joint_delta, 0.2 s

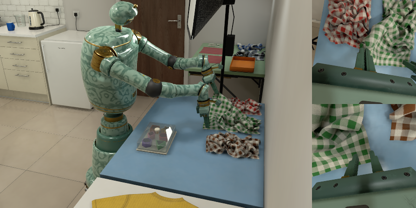R joints 78 16 -86 60 89 -83 72, 621 -115 804, 20 1 -98, 1 -100 0, 30. L joints 63 14 -47 79 65 -107 72, 645 114 909, 45 -3 -89, -6 -100 0, 2. Torso joints 302. Base. Camera 737 -1626 1638, -24 87 -43, 97 25 -2

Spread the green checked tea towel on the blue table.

R497497500494497504497500 L500500500500500500500498 B500500500
